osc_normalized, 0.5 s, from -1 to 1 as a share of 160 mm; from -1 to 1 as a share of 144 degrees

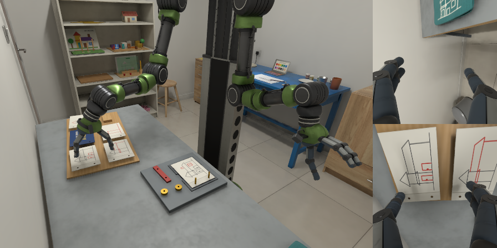R 641 -107 74, 0 0 -100, -95 31 0, 121, tips 0 -70 145, 12 69 146, -12 69 146. L 269 663 198, 33 74 -58, -24 -53 -81, 120, tips 0 69 146, 12 -68 147, -12 -68 147. Base. Camera 958 701 611, -66 -60 -46, -68 73 2

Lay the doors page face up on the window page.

[0.115, -0.165, -0.002, -0.001, -0.001, -0.004, -0.91, 0.000, 0.000, 0.000, 0.000, 0.000, 0.000, 0.000, 0.000, 0.000, 0.000, 0.000, 0.000, 0.000, 0.000, 0.000, -0.91, 0.000, 0.000, 0.000, 0.000, 0.000, 0.000, 0.000, 0.000, 0.000, 0.000, 0.000, 0.000]
